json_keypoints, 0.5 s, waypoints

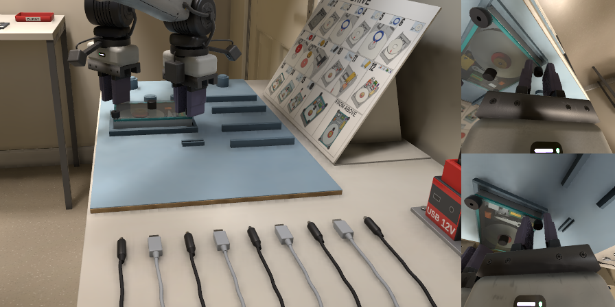R 59 22 57, 0 0 -100, 75 -66 0, 22. L -96 80 57, 0 0 -100, -82 58 0, 22. Base. Camera 144 -859 347, 0 92 -40, 100 2 3
{"right": {"points": [58.7, 21.9, 176.7, 43.3, 35.4, 56.7, 74.7, 8.0, 56.8]}, "left": {"points": [-96.2, 79.9, 176.6, -113.4, 92.0, 56.6, -79.3, 68.0, 56.6]}, "base": [0.0, 0.0, 0.000]}

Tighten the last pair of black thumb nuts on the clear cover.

{"right": {"points": [58.8, 20.8, 176.8, 39.3, 13.9, 56.8, 78.3, 28.9, 56.9]}, "left": {"points": [-96.3, 81.5, 176.0, -115.2, 71.5, 56.1, -78.4, 91.0, 55.9]}, "base": [0.1, -0.1, 0.000]}
